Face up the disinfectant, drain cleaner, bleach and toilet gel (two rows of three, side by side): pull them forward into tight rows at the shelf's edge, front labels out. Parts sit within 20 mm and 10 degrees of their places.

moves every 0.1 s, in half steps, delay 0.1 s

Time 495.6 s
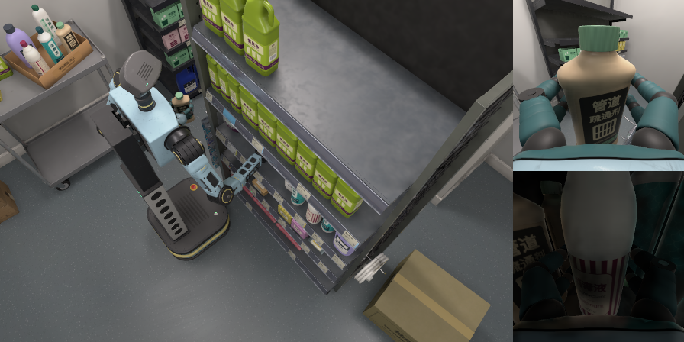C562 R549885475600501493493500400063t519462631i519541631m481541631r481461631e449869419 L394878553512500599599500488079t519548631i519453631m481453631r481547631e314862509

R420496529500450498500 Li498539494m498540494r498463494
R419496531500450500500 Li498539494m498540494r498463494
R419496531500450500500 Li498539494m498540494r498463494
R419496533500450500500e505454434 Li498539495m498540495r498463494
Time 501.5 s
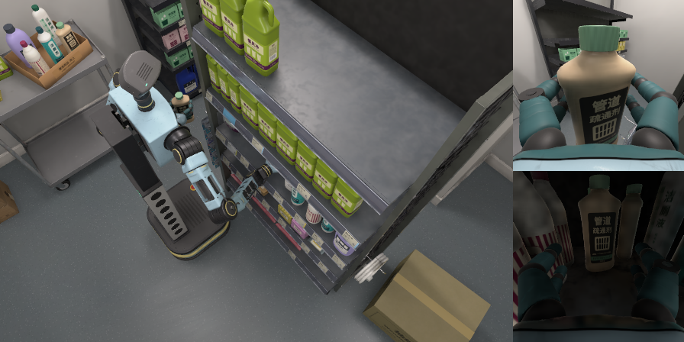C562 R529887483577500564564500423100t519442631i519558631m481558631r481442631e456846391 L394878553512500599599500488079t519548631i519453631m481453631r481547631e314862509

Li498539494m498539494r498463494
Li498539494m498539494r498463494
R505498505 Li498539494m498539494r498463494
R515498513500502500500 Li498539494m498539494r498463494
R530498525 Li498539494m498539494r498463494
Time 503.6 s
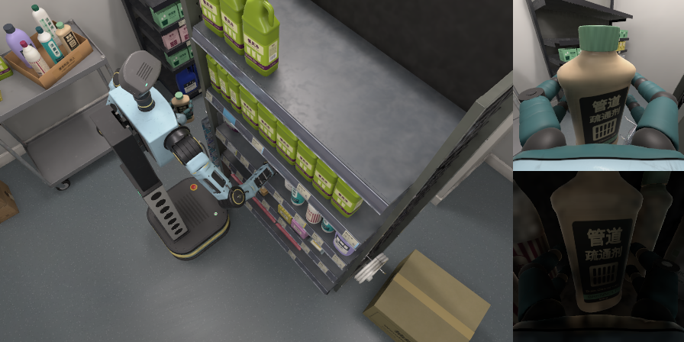C562 R550888499578500563563500422083t519451631i519551631m481550631r481451631e463857410 L394878553512500599599500488079t519548631i519453631m481453631r481547631e314862509

Rt500517500i500477500m500478500r500521500 Li498539494m498539494r498463494
Rt500527498i500463497m500464497r500536496 Li498539494m498539494r498463494
Rt500529497i500460495m500460495r500540494 Li498539494m498539494r498463494
R498494498 Li498539494m498539494r498463494
R498486498i500460494 Li498539494m498539494r498463494
R498484498500500500500 Li498539494m498539494r498463494
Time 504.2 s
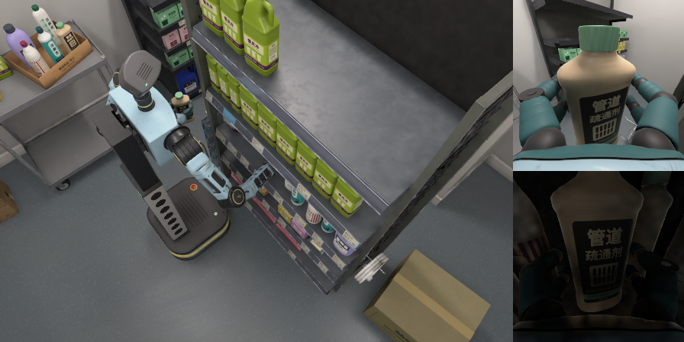C562 R550888499578500563563500422080t519453631i519549631m481549631r481453632e463857410 L394878553512500599599500488079t519548631i519453631m481453631r481547631e314862509

R498482498 Li498539494m498539494r498463494
Li498539494m498539494r498463494
Li498539494m498539494r498463494
R496492501 Li498539494m498539494r498463494
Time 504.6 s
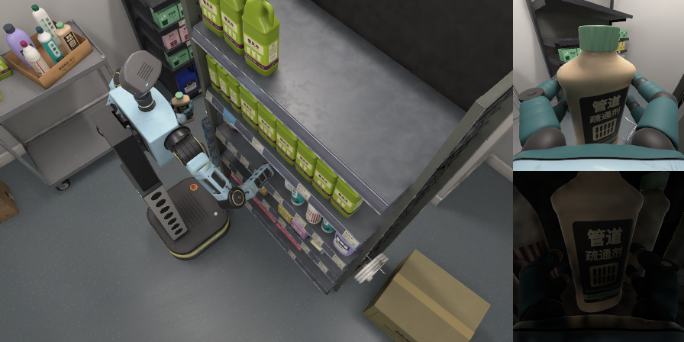C562 R550886499578500563563500422080t519453631i519549631m481549631r481453632e463857409 L394878553512500599599500488079t519548631i519453631m481453631r481547631e314862509

Li498539494m498539494r498463494
Li498539494m498539494r498463494
R496494499 Li498539494m498539494r498463494
R484496491 L498498502500506500500i498539494m498539494r498463494
R467496480500502500500e488492474 L503498505500512500500i498539494m498539494r498463494
R444496465500504500500e476486454 L508498511500522500500i498539494m498539494r498463494
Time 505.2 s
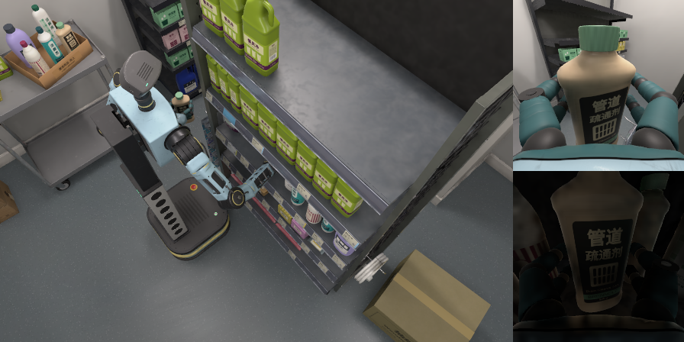C562 R550886499578500563563500422080t519453631i519549631m481549631r481453632e462857409 L394878553512500599599500488079t519548631i519453631m481453631r481547631e313862509

R425494452500506498500e467480439 L509498512500528500500i498539494m498539494r498463494
R404494440500506498500e459474429 L509498514500536500500i498539494m498539494r498463494
R388494433500508498500e456466423 L507498513500540500500i498539494m498539494r498463494
R378494433502508500500e454460426 L504496511500542500500i498539494m498539494r498463494
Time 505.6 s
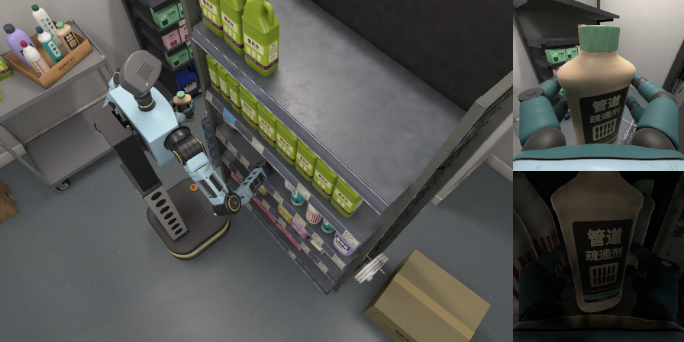C562 R539886492579501561561500421080t519453631i519549631m481549631r481453631e457854400 L397878555526500597597501474079t519548631i519453631m481453631r481547631e309860515

R371494439502508500500e454460434 L502498508500538500500i498539494m498539494r498463494
R365496450502508498500e452468447 L501498506500530500500i498539494m498539494r498463494
R362496465502510498500e447482460 L501498504500524500500i498539494m498539494r498463494
R359496490500512498500e438506478 Li498539494m498539494r498463494
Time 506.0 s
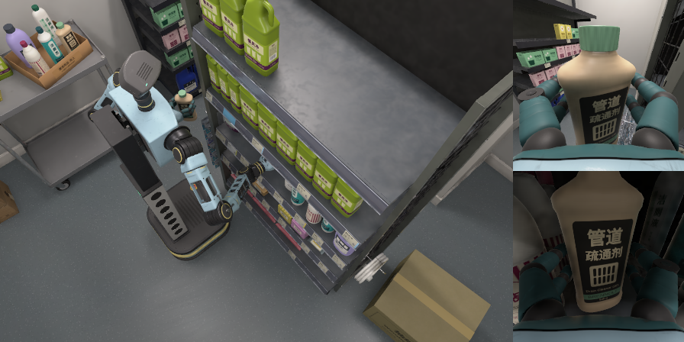C562 R520886482582501557557500418080t519453631i519549631m481549631r481453631e450847388 L398878556546500589589501454079t519548631i519453631m481453631r481547631e302856526

R360496515500512498500 Li498539494m498539494r498463494
R366496542500512498500 Li498539494m498539494r498463494
R372496563502512500500 Li498539494m498539494r498463494
R380494580502512500500 Li498539494m498539494r498463494
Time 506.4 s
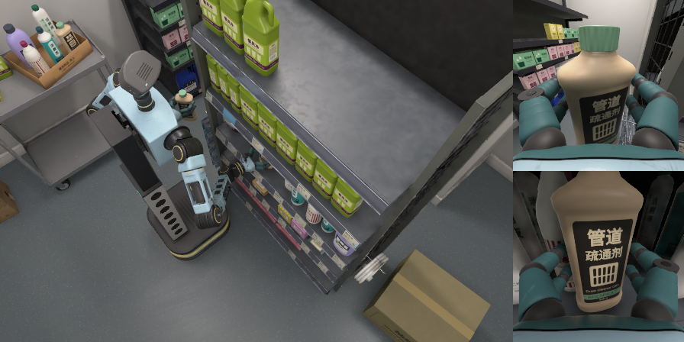C562 R498886482585501552552500415080t519453631i519549631m481549631r481453631e439850386 L399878556551500586586501449079t519548631i519453631m481453631r481547631e300854529

R384494591502510500500 Li498539494m498539494r498463494
R393494596502510500500 Li498539494m498539494r498463494
R403494596502508498500 Li498539494m498539494r498463494
R420494588500508498500e446548585 L498498498i498539494m498539494r498463494
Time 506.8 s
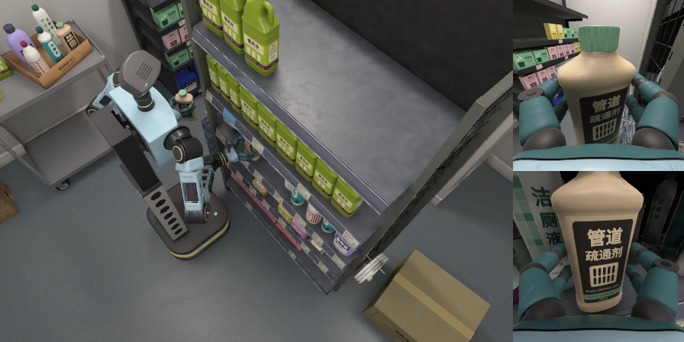C562 R480886495589501546546500411080t519453631i519549631m481549631r481453631e425862397 L398878556551500586586501449079t519548631i519453631m481453631r481547631e300854529

R437496578e459538576 Li498539494m498539494r498463494
R454496563500504500500e470528563 Li498539494m498539494r498463494
R467498548 Li498539494m498539494r498463494
R480504531 Li498539494m498539494r498463494
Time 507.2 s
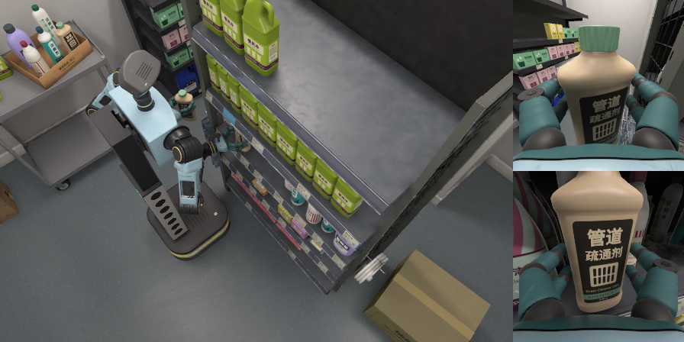C562 R469886508591500541541499409080t519453631i519549631m481549631r481453631e417870410 L398878556551500586586501449079t519548631i519453631m481453631r481547631e300854529

R489512515t500521499i500469498m500470498r500529497 Li498539494m498539494r498463494
R495512505t500507500i500489500m500490500r500510500 Li498539494m498539494r498463494
Rt500499500i500501500m500501500r500499500 Li498539494m498539494r498463494
Rt500497500i500503500m500503500r500497500 Li498539494m498539494r498463494
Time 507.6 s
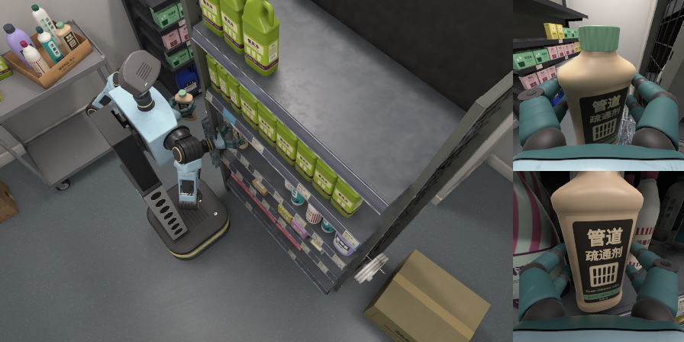C562 R466887511591500541541500409081t519452631i519550631m481549631r481452631e415871414 L398878556551500586586501449079t519548631i519453631m481453631r481547631e300854529

Rt500495500i500505500m500505500r500495500 Li498539494m498539494r498463494
Rt500490500i500508500m500508500r500491500 Li498539494m498539494r498463494
Rt500492500r500493500 Li498539494m498539494r498463494
Rt500496500i500502500m500503500 Li498539494m498539494r498463494
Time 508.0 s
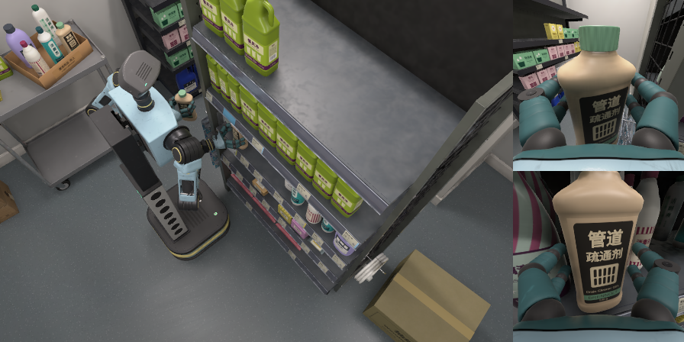C562 R466887512591500541541500409092t519447631i519555631m481555631r481447631e415871414 L398878556551500586586501449079t519548631i519453631m481453631r481547631e300854529

Li498539494m498539494r498463494
Li498539494m498539494r498463494
Rm500499500 Li498539494m498539494r498463494
Li498539494m498539494r498463494
Li498539494m498539494r498463494
Li498539494m498539494r498463494
Li498539494m498539494r498463494
Li498539494m498539494r498463494
Li498539494m498539494r498463494
R502500498 Li498539494m498539494r498463494
Li498539494m498539494r498463494
Li498539494m498539494r498463494
Li498539494m498539494r498463494
Li498539494m498539494r498463494
Li498539494m498539494r498463494
Li498539494m498539494r498463494
R493500495 Li498539494m498539494r498463494
R479500488 Li498539494m498539494r498463494
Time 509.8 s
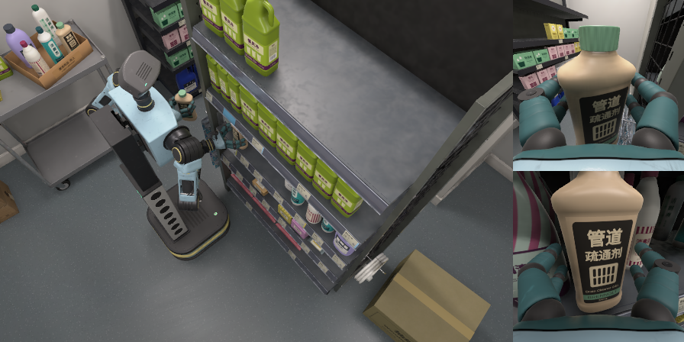C562 R466887511591500541541500409098t519443631i519557631m481557631r481443631e416871414 L398878556551500586586501449079t519548631i519453631m481453631r481547631e300854529

R463500471500498500500t500501501i500499500m500499500r500501500 Li498539494m498539494r498463494
R453500450502496500500 Li498539494m498539494r498463494
R464498426502496500500t500503501i500496501m500496501r500503501 Li498539494m498539494r498463494
R492500404t500512501i500484502m500484502r500516502 Li498539494m498539494r498463494
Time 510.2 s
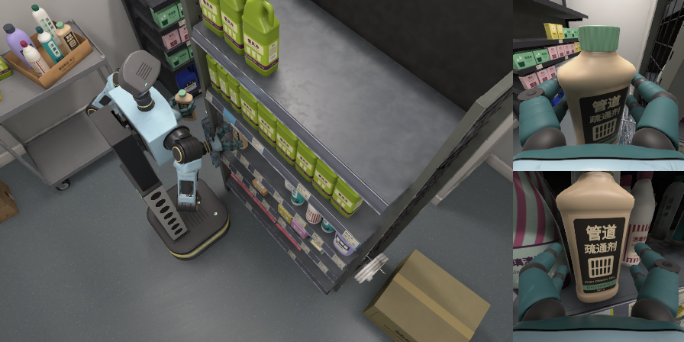C562 R462888508591500542542500409097t519443631i519557631m481557631r481444631e414869410 L398878556551500586586501449079t519548631i519453631m481453631r481547631e300854529

R531500394t500503500i500496500m500496500r500504500 Li498539494m498539494r498463494
R568500394t500502499i500498499m500498499r500501499 Li498539494m498539494r498463494
R597500406500502500500t500501499i500500498m500500498r500499498e571448428 Li498539494m498539494r498463494
R617498423500504500500i500499499m500499499r500501499 Li498539494m498539494r498463494
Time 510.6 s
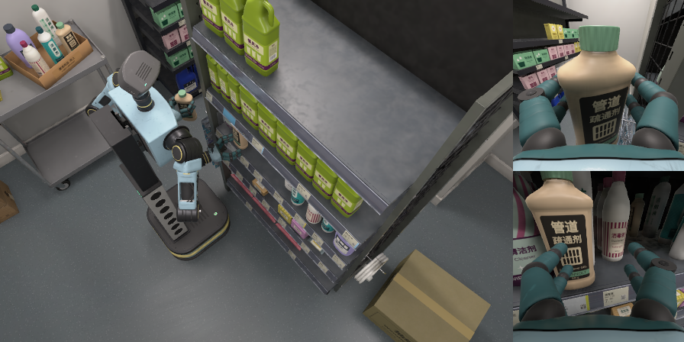C562 R464888492590500544544500410084t519449632i519549632m481549632r481451632e419862396 L398878556551500586586501449079t519548631i519453631m481453631r481547631e300854529

R628498437500506500500t500504500i500497500m500497500r500503500 Li498539494m498539494r498463494
R635498450t500503500i500495500m500495500r500504500 Li498539494m498539494r498463494
R641498459500508500500t500510500i500483500m500483500r500516500 Li498539494m498539494r498463494
R643498469500508500500t500503500i500495500m500495500r500505500 Li498539494m498539494r498463494
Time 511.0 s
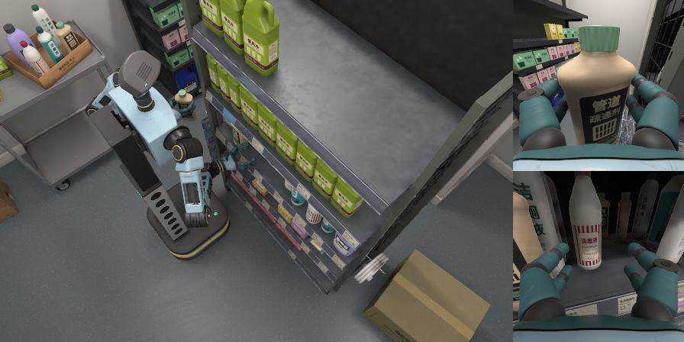C562 R483888481591500542542500409078t519453631i519547631m481547631r481452631e430855389 L398878556551500586586501449079t519548631i519453631m481453631r481547631e300854529

R645496478500508500500t500499500i500503500m500503500r500498500 Li498539494m498539494r498463494
R645498488500508500500e557500517 Li498539494m498539494r498463494
R645496501500508500500 Li498539494m498539494r498463494
R646496513500508500500 Li498539494m498539494r498463494
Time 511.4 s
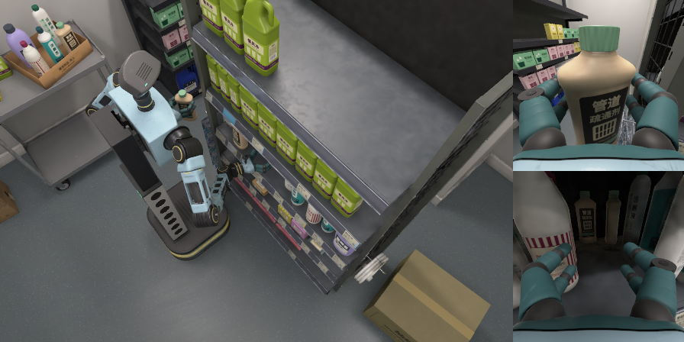C562 R505888477592500539539500408073t519455631i519544631m481544631r481456632e439853389 L398878556551500586586501449079t519548631i519453631m481453631r481547631e300854529

R644498523500508502500 Li498539494m498539494r498463494
R639498532500508502500 Li498539494m498539494r498463494
R630498534 Li498539494m498539494r498463494
R617496533500504502500 Li498539494m498539494r498463494
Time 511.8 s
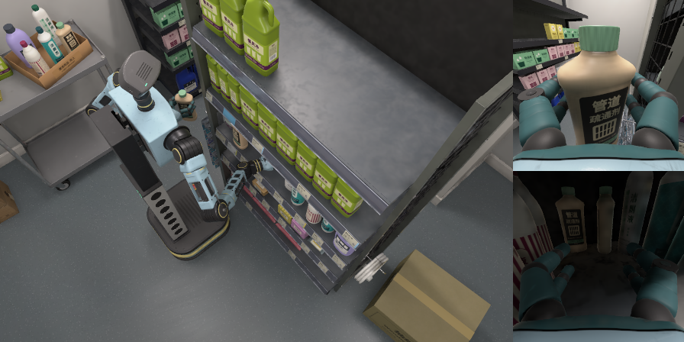C562 R528888480593500535535500407076t519454631i519546631m481546631r481454632e447858397 L398878556551500586586501449079t519548631i519453631m481453631r481547631e300854529

R598496529500504502500 Li498539494m498539494r498463494
R578496523 Li498539494m498539494r498463494
R552498516 Li498539494m498539494r498463494
R531498510 Li498539494m498539494r498463494
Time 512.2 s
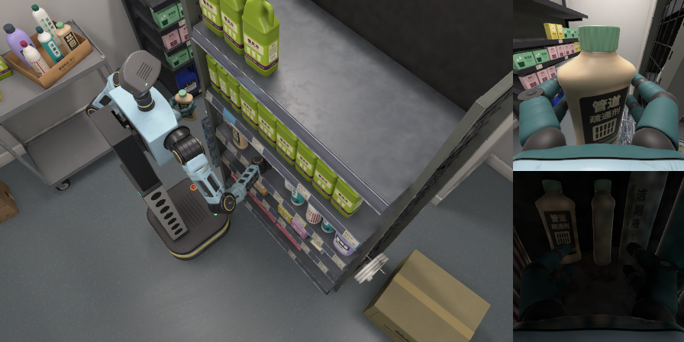C562 R545888485594500533533500406076t519454631i519546631m481546631r481454632e453861407 L398878556551500586586501449079t519548631i519453631m481453631r481547631e300854529

Li498539494m498539494r498463494
Li498539494m498539494r498463494
R500498500500502500500 Li498539494m498539494r498463494
Li498539494m498539494r498463494
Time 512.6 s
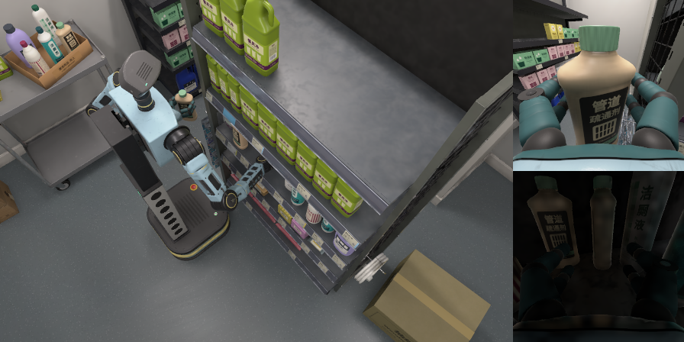C562 R549888486594500533533500406076t519454631i519546631m481546631r481454632e455862409 L398878556551500586586501449079t519548631i519453631m481453631r481547631e300854529

Li498539494m498539494r498463494
R500498500 Li498539494m498539494r498463494
R511498502e513496505 Li498539494m498539494r498463494
R526498507 Li498539494m498539494r498463494
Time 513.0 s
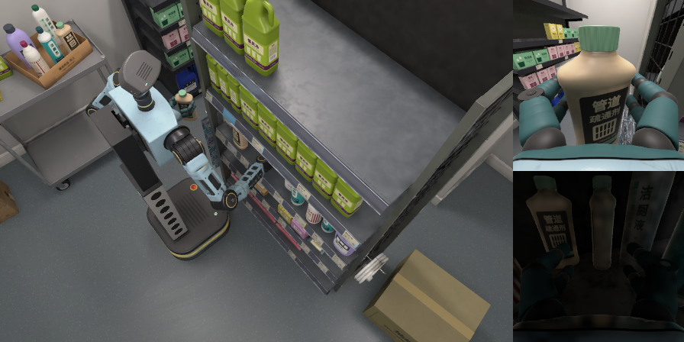C562 R549888486595500532532500405076t519454631i519546631m481546631r481454632e455862410 L398878556551500586586501449079t519548631i519453631m481453631r481547631e300854529

R547498511 Li498539494m498539494r498463494
R565498517 Li498539494m498539494r498463494
R578498523 Li498539494m498539494r498463494
R583496528 Li498539494m498539494r498463494
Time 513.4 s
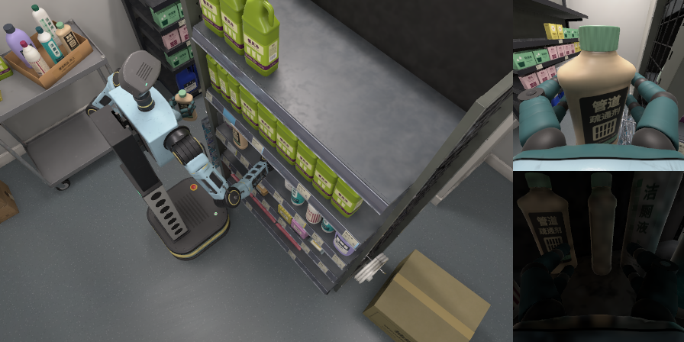C562 R556888488595500532532500405076t519454631i519546631m481546631r481454632e459862414 L398878556551500586586501449079t519548631i519453631m481453631r481547631e300854529

R577496527 Li498539494m498539494r498463494
R566496525 Li498539494m498539494r498463494
R552498522 Li498539494m498539494r498463494
R539498519 Li498539494m498539494r498463494
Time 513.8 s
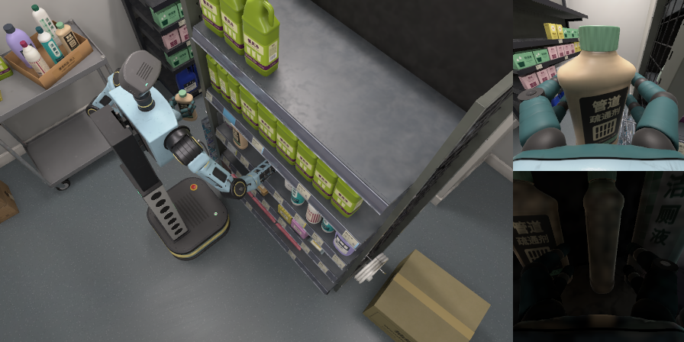C562 R568888492595500532532500405076t519454631i519546631m481546631r481454632e465861424 L398878556551500586586501449079t519548631i519453631m481453631r481547631e300854529

R523498512 Li498539494m498539494r498463494
R511498506 Li498539494m498539494r498463494
Li498539494m498539494r498463494
Rt500505500i500495500m500495500r500505500 Li498539494m498539494r498463494
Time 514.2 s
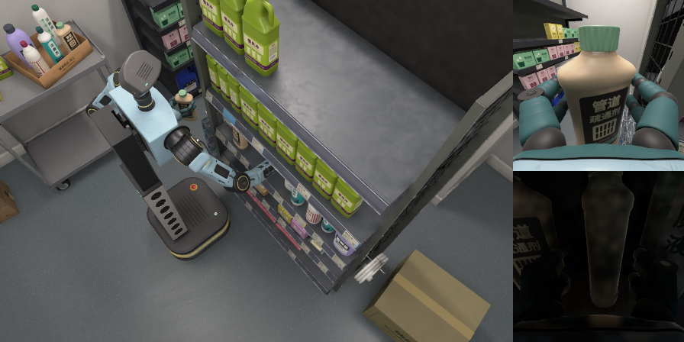C562 R574888494595500532532500405076t519454631i519546631m481546631r481454632e468860429 L398878556551500586586501449079t519548631i519453631m481453631r481547631e300854529

Rt500511500i500489500m500489500r500511500 Li498539494m498539494r498463494
Rt500511500i500489500m500489500 Li498539494m498539494r498463494
Rt500511500i500501500m500502500r500510500 Li498539494m498539494r498463494
Rt500510500i500505500r500511500 Li498539494m498539494r498463494
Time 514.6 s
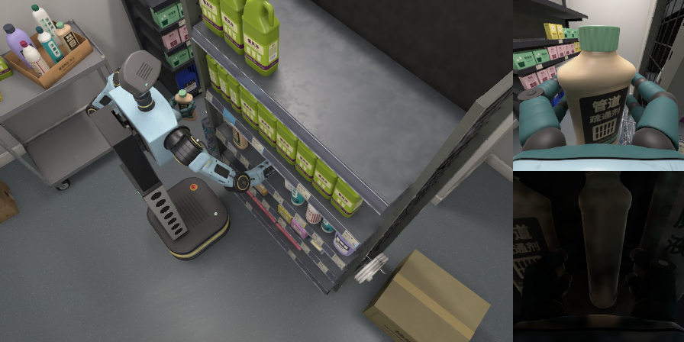C562 R574888494595500532532500405061t519463631i519539631m481540631r481461632e468860430 L398878556551500586586501449079t519548631i519453631m481453631r481547631e300854529

Rt500505500r500505500 Li498539494m498539494r498463494
Rt500504500r500506500 Li498539494m498539494r498463494
Rt500503499i500495500m500495500r500505499 Li498539494m498539494r498463494
Rt500511497i500482498m500482498r500516496 Li498539494m498539494r498463494
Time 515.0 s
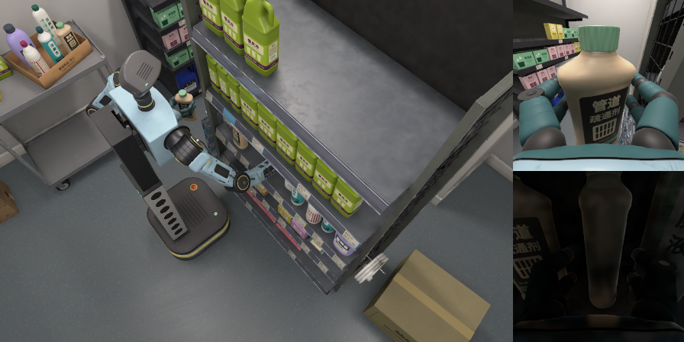C562 R574888495595500532532500405057t519471631i519544631m481544631r481469632e468860430 L398878556551500586586501449079t519548631i519453631m481453631r481547631e300854529

Rt500501500i500491500m500491500r500502500 Li498539494m498539494r498463494
Rt500501500i500498500m500499500r500502500 Li498539494m498539494r498463494
Rt500510498i500484498m500485498r500516496 Li498539494m498539494r498463494
Rt500520493i500471494m500471494r500530488 Li498539494m498539494r498463494
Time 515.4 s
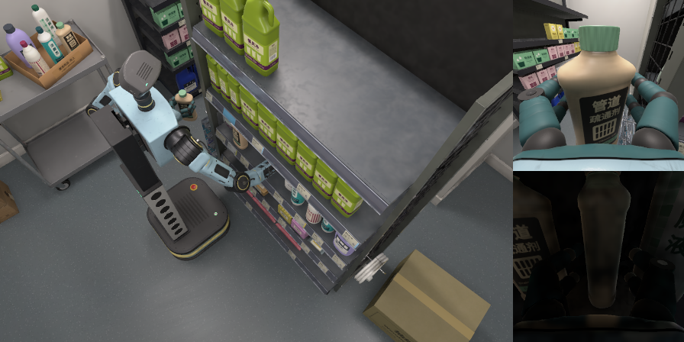C562 R574888494595500532532500405050t519473631i519539631m481539631r481473631e468860430 L398878556551500586586501449079t519548631i519453631m481453631r481547631e300854529

Rt500524490i500463489m500463489r500536483 Li498539494m498539494r498463494
Rt500522491m500464490r500534484 Li498539494m498539494r498463494
R498490498t500521492r500533485 Li498539494m498539494r498463494
R498484498t500520493r500532486 Li498539494m498539494r498463494
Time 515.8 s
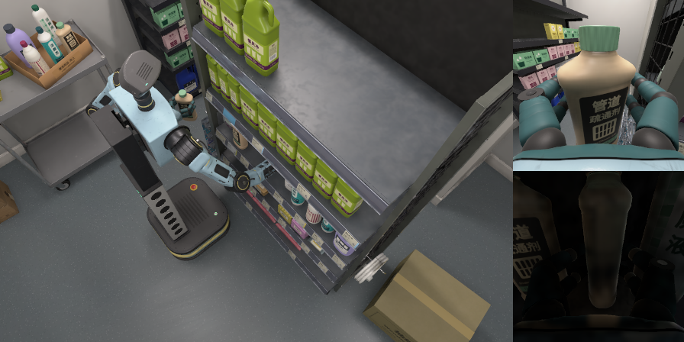C562 R574888495595500532532500405046t519476630i519538631m481538631r481476630e468860430 L398878556551500586586501449079t519548631i519453631m481453631r481547631e300854529

R498482498 Li498539494m498539494r498463494
R498484498 Li498539494m498539494r498463494
Li498539494m498539494r498463494
Li498539494m498539494r498463494
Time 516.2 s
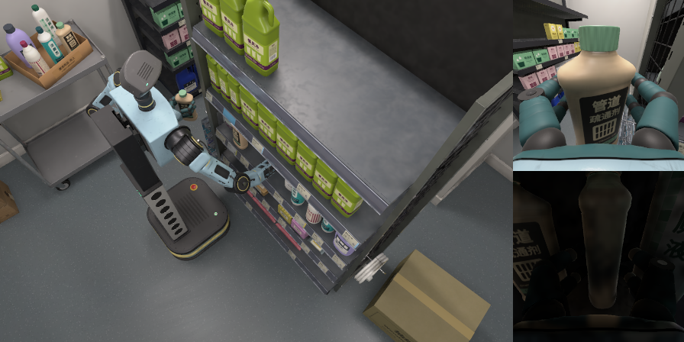C562 R574886494595501532532500405046t519476630i519538631m481538631r481476630e468860429 L399878556551500586586501449079t519548631i519453631m481453631r481547631e300854529

R498492498 Li498539494m498539494r498463494
Ri500464490m500465491r500531486 Li498539494m498539494r498463494
R498496498t500521492i500463489m500463490r500533485 Li498539494m498539494r498463494
R496506501 Li498539494m498539494r498463494
R496510501t500511497i500480497m500480497r500518494 Li498539494m498539494r498463494
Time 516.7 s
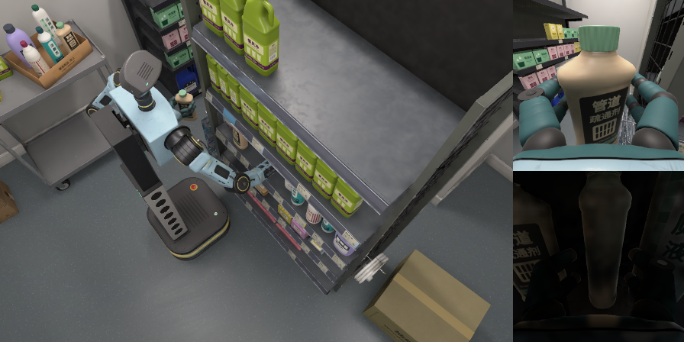C562 R574886494595501532532500405046t519476630i519538631m481538631r481476630e468860429 L399878556551500586586501449079t519548631i519453631m481453631r481547631e300854529

R496508501t501500500i500500501m500501500r500499500 Li498539494m498539494r498463494
Rt500498500i500502500m500502500r500498500 Li498539494m498539494r498463494
Rt500496500i500504500m500504500r500496500 Li498539494m498539494r498463494
Rt500485500i500510499m500509500r500485500 Li498539494m498539494r498463494
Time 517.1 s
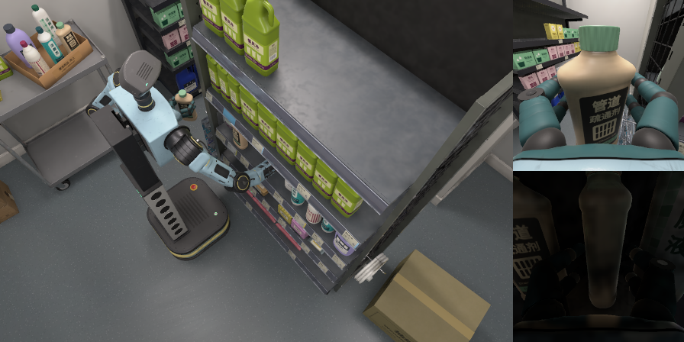C562 R574888494595500532532500405051t519474630i519541632m481541631r481474631e468860430 L398878556551500586586501449079t519548631i519453631m481453631r481547631e300854529

Rt500483500i500511499m500511499r500483500 Li498539494m498539494r498463494
Rt500488501i500506500m500506500r500487500 Li498539494m498539494r498463494
Ri500498500m500498500 Li498539494m498539494r498463494
R504498499i500493500m500493500 Li498539494m498539494r498463494
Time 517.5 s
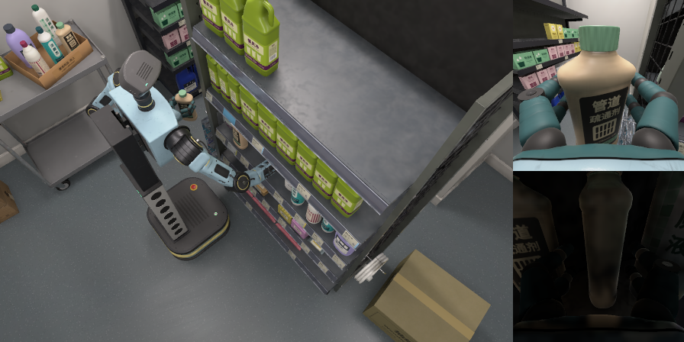C562 R574888495595500532532500405075t519458631i519550631m481550631r481459631e468860430 L398878556551500586586501449079t519548631i519453631m481453631r481547631e300854529

R518498500i500493500m500493500 Li498539494m498539494r498463494
R529498502 Li498539494m498539494r498463494
R533498503 Li498539494m498539494r498463494
R527498503 Li498539494m498539494r498463494
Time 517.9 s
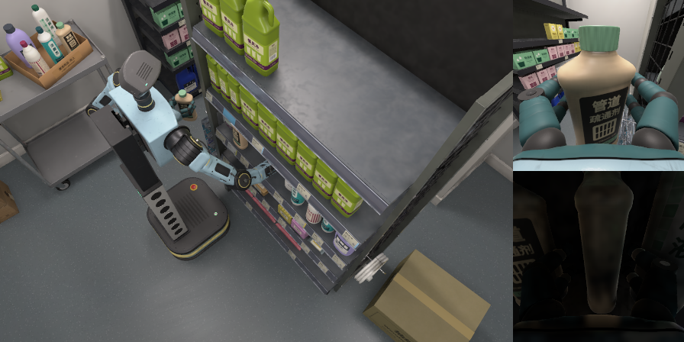C562 R577888495595500532532500405069t519458631i519543631m481543631r481458631e469859432 L398878556551500586586501449079t519548631i519453631m481453631r481547631e300854529

Li498539494m498539494r498463494
Li498539494m498539494r498463494
Li498539494m498539494r498463494
Rt500512500i500488500m500488500r500512500 Li498539494m498539494r498463494
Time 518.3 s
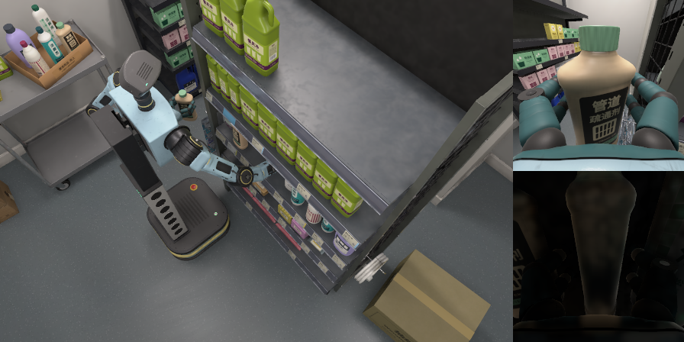C562 R580888495595500532532500405068t519458631i519543631m481542631r481458631e472857435 L398878556551500586586501449079t519548631i519453631m481453631r481547631e300854529

Rr500513500 Li498539494m498539494r498463494
Rt500512500i500488500m500488500r500512500 Li498539494m498539494r498463494
Rt500500499i500499500m500499500r500501500 Li498539494m498539494r498463494
Rt500509498i500485497m500485497r500512498 Li498539494m498539494r498463494
Rt500518495i500471492m500471492r500526493 Li498539494m498539494r498463494
Rt500524493i500463487m500462487r500535488 Li498539494m498539494r498463494
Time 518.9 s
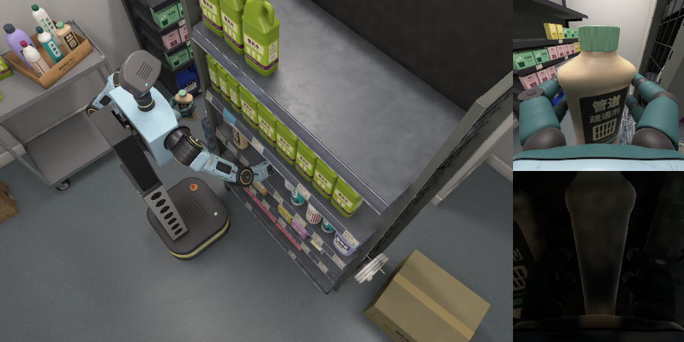C562 R580888495595500532532500405051t519467631i519534631m481534631r481467631e472857435 L398878556551500586586501449079t519548631i519453631m481453631r481547631e300854529

Li498539494m498539494r498463494
R498494498 Li498539494m498539494r498463494
R496486499 Li498539494m498539494r498463494
R496482499 Li498539494m498539494r498463494
Li498539494m498539494r498463494
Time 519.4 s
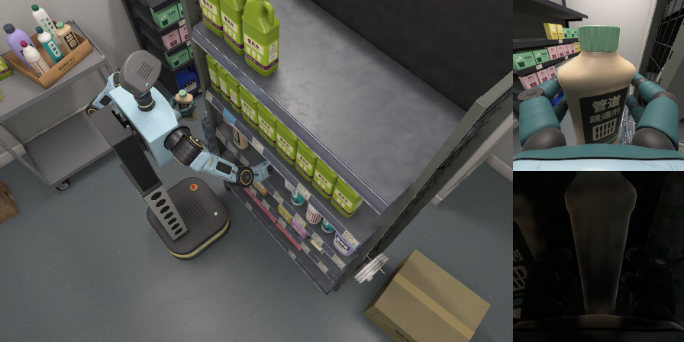C562 R580888495595501533533500405049t519469630i519533631m481534631r481468631e471857435 L399878556551500586586501449079t519548631i519453631m481453631r481547631e300854529

Li498539494m498539494r498463494
Li498539494m498539494r498463494
R498492500 Li498539494m498539494r498463494
R498492500 Li498539494m497539494r498463494
R498492500 Li498539494m497539494r498463494
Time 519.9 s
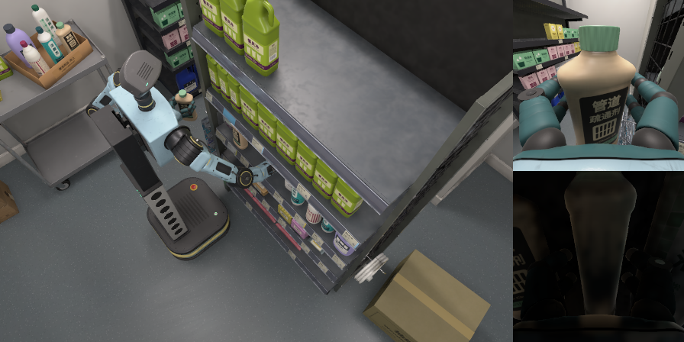C562 R580886495595501532532500405049t519469630i519533631m481534631r481468631e471857434 L399878556551500586586501449079t519548631i519453631m481453631r481547631e300854529

Li498539494m497539494r498463494
R494494499500498498500 Li498539494m497539494r498463494
R481494496500494498500 Li497539494m497539494r498463494
R460496494500488500500 Li497539494m497539494r498463494
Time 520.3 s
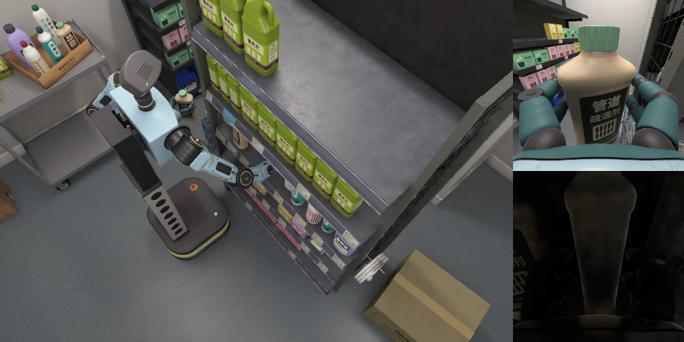C562 R580886495594500533533500406049t519469630i519533631m481534631r481468631e471857434 L399878556551500586586501449079t519548631i519453631m481453631r481547631e300854529

R432494489500480500500e480504422 Li497539494m497539494r498463494
R407494486500472500500e475496399 Li497539494m497539494r498463494
R384494483500464498500e473482381 Li497539494m497539494r498463494
R369496480500456498500 Li497539494m497539494r498463494
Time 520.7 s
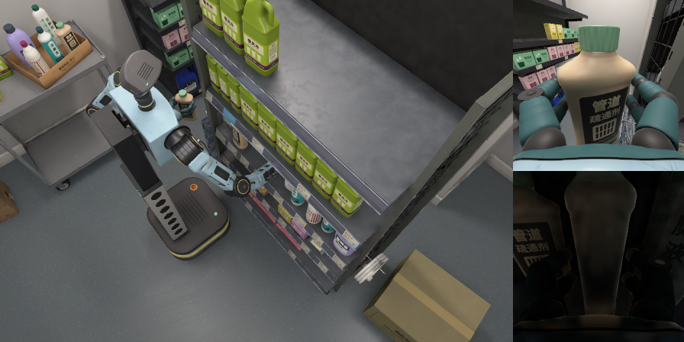C562 R570886494590501543543500410049t519468630i519533631m481533631r481468631e468858423 L399878556551500586586501449079t519548631i519453631m481453631r481547631e300854529

R361496478500450500500 Li497539494m497539494r497463494
R360496474502448500500 Li497539494m497539494r497463494
R361496471500446500500 Li497539494m497539494r497463494
R367496468502446500500 Lt501473497i497539494m497539494r497463494
